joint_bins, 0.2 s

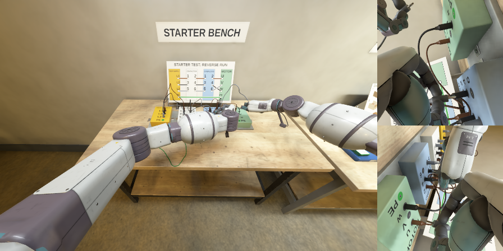R joints 79 65 -70 89 120 -22 -111, 856 -386 154, 83 -3 -55, 9 99 8, 0, tips 26 44 133, 27 69 136, 9 56 79. L joints 83 4 -84 77 -10 -64 13, 877 -203 123, 80 46 -39, -53 84 -8, 0, tips 23 -44 133, 27 -70 135, 9 -56 78. Torso joints 507. Base. Head 0 43. Camera 180 0 623, 73 0 -68, 0 -100 0

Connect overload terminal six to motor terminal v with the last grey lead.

128 128 128 128 128 128 128 0 128 128 128 128 128 128 128 128 128 125 128 128 126 123 131 139 0 128 128 128 128 128 128 128 128 128 128 128 128 128 128 128
